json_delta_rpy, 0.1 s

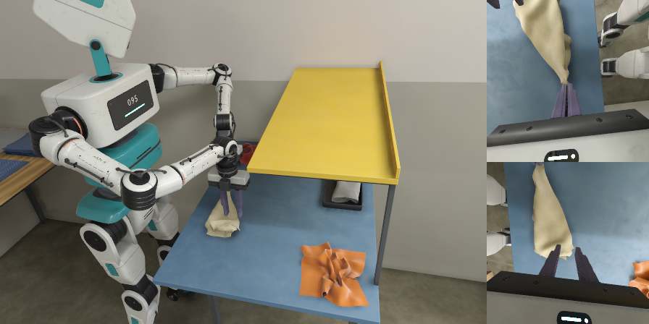R 447 9 75, 0 0 -100, 100 7 0, 37. L 337 195 44, 2 -17 -98, -99 -11 0, 2. Base. Camera 887 -815 841, -36 77 -52, 92 37 -9

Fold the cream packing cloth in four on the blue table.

{"right": {"position": {"x": 0.0, "y": -0.4, "z": -7.5}, "grip": 0.26}, "left": {"grip": 0.04}}
